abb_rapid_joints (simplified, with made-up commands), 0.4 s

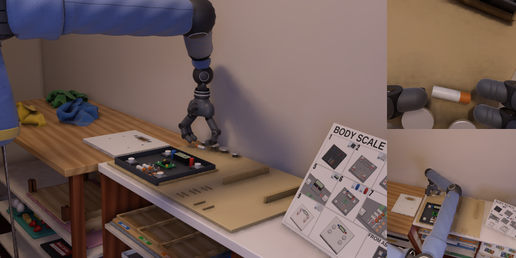R joints 90 6 -111 62 -70 11 42, 912 54 39, -1 3 -100, -28 96 3, 50, tips 0 -37 160, 15 36 162, -15 35 162. Torso joints 805. Base. Camera -241 -1405 588, 59 77 -26, 80 -61 2
MoveAbsJ [89.5,5.6,-111.2,61.9,-69.8,10.5,41.8], v10, fine, tool0;
g_MoveTo 50.1;
Set_thumb [0.0,-37.1,160.0];
Set_index [15.2,35.5,161.6];
Set_middle [-15.2,35.4,161.7];
Set_torso [804.8];
Set_base [0.0,0.0,0.0];

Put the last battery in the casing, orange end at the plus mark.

MoveAbsJ [88.6,5.6,-111.4,61.8,-68.6,9.6,41.0], v40, fine, tool0;
g_MoveTo 49.9;
Set_thumb [0.0,-37.1,160.1];
Set_index [15.2,35.6,161.5];
Set_middle [-15.2,35.5,161.6];
